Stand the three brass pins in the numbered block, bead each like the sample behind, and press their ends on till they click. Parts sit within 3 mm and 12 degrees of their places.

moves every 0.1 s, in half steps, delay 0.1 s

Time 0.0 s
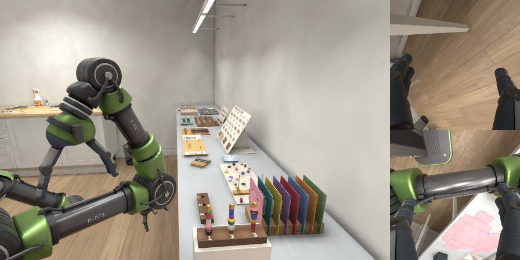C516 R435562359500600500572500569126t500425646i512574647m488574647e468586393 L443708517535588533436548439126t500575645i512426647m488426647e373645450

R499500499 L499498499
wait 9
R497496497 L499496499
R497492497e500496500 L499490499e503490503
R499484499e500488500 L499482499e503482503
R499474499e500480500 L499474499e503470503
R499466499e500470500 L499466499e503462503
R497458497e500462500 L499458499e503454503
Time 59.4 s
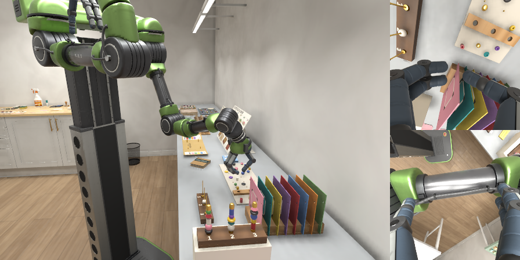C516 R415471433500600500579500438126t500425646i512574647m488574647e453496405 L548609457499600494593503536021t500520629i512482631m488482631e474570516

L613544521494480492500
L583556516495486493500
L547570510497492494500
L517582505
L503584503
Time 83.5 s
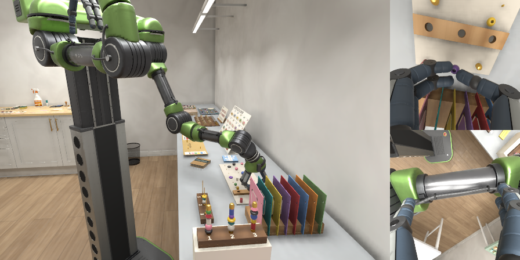C516 R415471433500600500579500438126t500425646i512574647m488574647e453496405 L558629462501600500599499515003t500510630i512488632m488492630e475571519

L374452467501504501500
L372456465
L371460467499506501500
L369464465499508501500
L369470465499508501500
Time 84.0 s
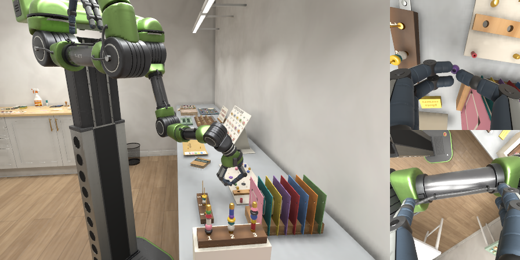C516 R416471433500600500579500438126t500425646i512574647m488574647e453496405 L532620454501600500599499513003t500510630i512488632m488492630e462575523

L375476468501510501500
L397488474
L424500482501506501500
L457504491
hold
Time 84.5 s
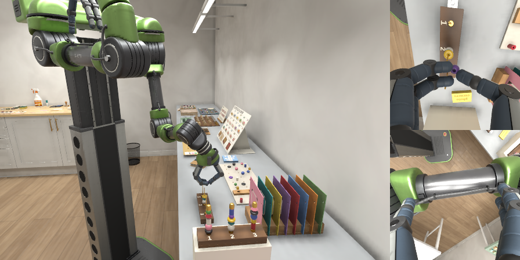C516 R415471433500600500579500438126t500425646i512574647m488574647e453496405 L510617448501600500600499507003t500510630i512488632m488492630e456576524

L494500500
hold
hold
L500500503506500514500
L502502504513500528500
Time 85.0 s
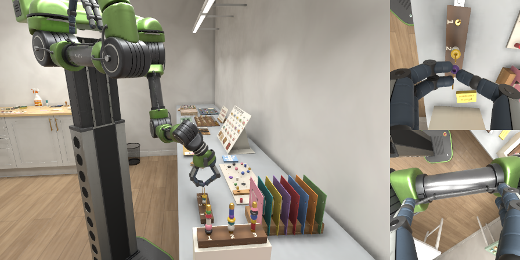C516 R416471433500600500579500438126t500425646i512574647m488574647e453496405 L508617448500600500600500507003t500510630i512488632m488492630e456576524

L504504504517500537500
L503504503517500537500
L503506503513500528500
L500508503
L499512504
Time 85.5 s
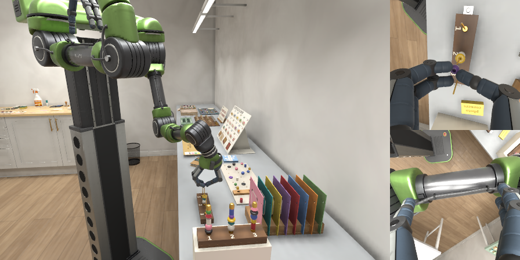C516 R416472433500600500579500438126t500425646i512574647m488574647e453496405 L508618448477597511597522508003t500510630i512488632m488492630e463573516

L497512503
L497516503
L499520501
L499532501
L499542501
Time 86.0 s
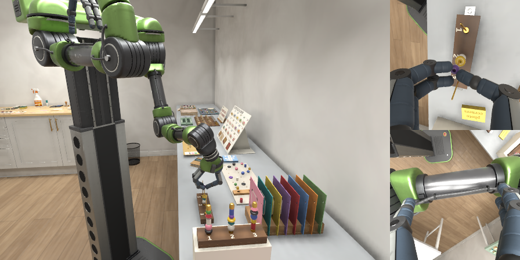C516 R415471433500600500579500438126t500425646i512574647m488574647e453496405 L508622448476596511597523508003t500510630i512488632m488492630e463573516

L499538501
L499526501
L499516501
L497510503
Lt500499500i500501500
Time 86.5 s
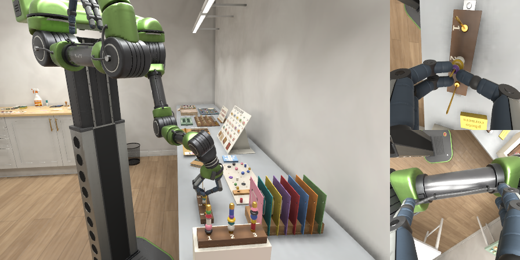C516 R415471433500600500579500438126t500425646i512574647m488574647e453496405 L508628448476596511597523508003t500510630i512488632m488492630e462573517

L499502501t500501500i500499500m500499500
Lt500503500i500498500m500497500
Lt500504500i500496500m500496500
Lt500507500i500495499m500493500
hold
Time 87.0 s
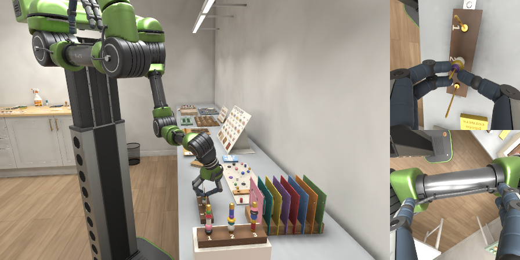C516 R415471433500600500579500438126t500425646i512574647m488574647e453496405 L508629448476596511597523508009t500513630i512486632m488489630e462573517

Li500498499m500496501
Lm500498501
hold
Lm500499500
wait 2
L500472503
L502444507t500499500i500501500
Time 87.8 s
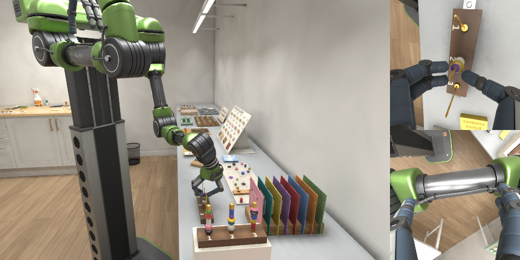C516 R415471433500600500579500438126t500425646i512574647m488574647e453496405 L508629448476596511597523508018t500518630i512483631m488484631e462573517

L509424529499498499500t500496498i500503499m500503499
L517422559499494499500t500499500i500501500m500501500
L530442595498488496500t500495497i500504498m500504498
L543464617497484494500t500501500i500501500m500500501
L555484630498480493500
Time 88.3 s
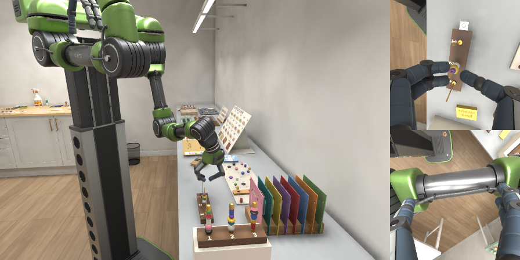C516 R415472433500600500579500438126t500425646i512574647m488574647e453496405 L512615458477597509597522512012t500515628i512486630m488486630e461575521

L562492631498478493500i500499501m500499501
L570500628498476493500t500501501
L574504624498474493500
L581508619498472493500
L584512616500472492500
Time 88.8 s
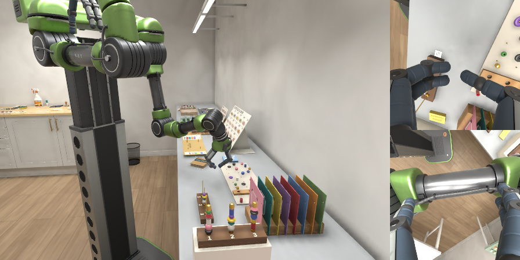C516 R416471433500600500579500438126t500425646i512574647m488574647e453496405 L526615486481598503594518528014t500516629i512485631m488485631e458578535

L588514615500472492500
L589520613500474492500
L592524610500476492500
L592528607500478492500
L591532605500478492500
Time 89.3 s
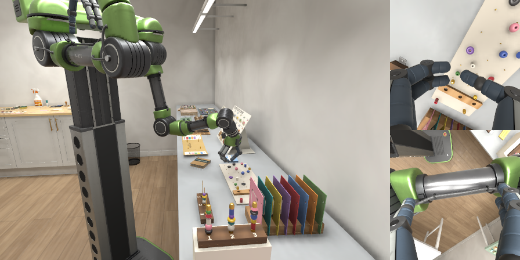C516 R416471433500600500579500438126t500425646i512574647m488574647e453496405 L546619512486599498587513547014t500516629i512485631m488485631e461578540

L591534605501480490500
L589538605501482490500
L589542605501484490500
L583546605501486490500
L579548601501486490500
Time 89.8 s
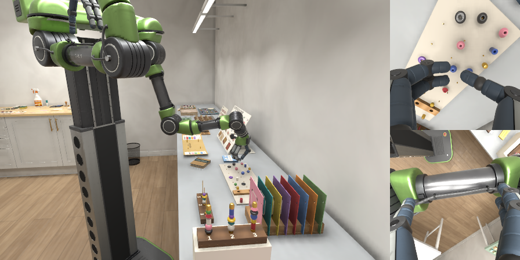C516 R416471433500600500579500438126t500425646i512574647m488574647e453496405 L565628534492600497581509558014t500516629i512485631m488485631e471576542

L559550581
L541546553500494494500
L520532526
hold
hold
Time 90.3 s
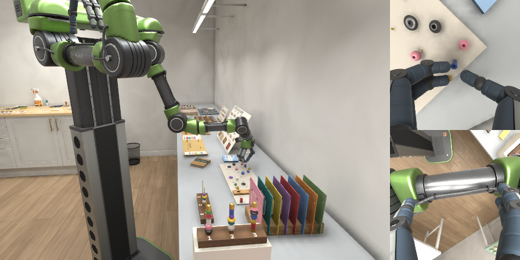C516 R416471433500600500579500438126t500425646i512574647m488574647e453496405 L574637546495600496578506562014t500516629i512485631m488485631e476574544

hold
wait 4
L499498499
hold
hold
L499508499
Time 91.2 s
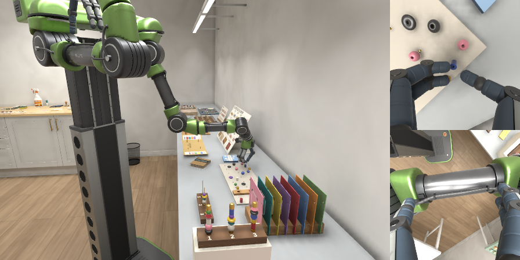C516 R416471433500600500579500438126t500425646i512574647m488574647e453496405 L574637546496600496578506562014t500516629i512485631m488485631e476574544

L497520500
L497528500501498499500
L497528500
L497522500
L497514500
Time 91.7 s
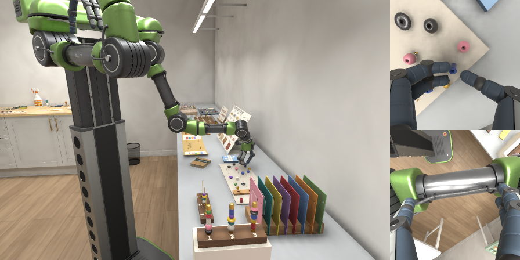C516 R416471433500600500579500438126t500425646i512574647m488574647e453496405 L574641546496600497578505563014t500516629i512485631m488485631e477574544

L497506500
hold
hold
Lt500496500i500504500m500504500
Lt500495500i500505500m500505500
Lt500495500i500505500m500505500
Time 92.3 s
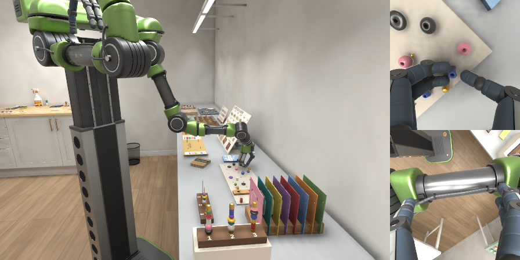C516 R416471433500600500579500438126t500425646i512574647m488574647e453496405 L574643546496600497578505563011t500515629i512487631m488487631e477574544

Lt500495500i500505500m500505500
Lt500495500i500505500m500505500
Lt500499500i500505500m500505500
Lt500499499i500501499m500501499
Lt500499498m500501498
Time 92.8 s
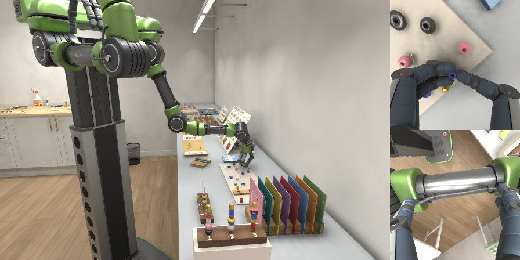C516 R416471433500600500579500438126t500425646i512574647m488574647e453496405 L574643546496600497578505563001t500510630i512493631m488492632e477574544

hold
Lm500501499
hold
hold
L497476497
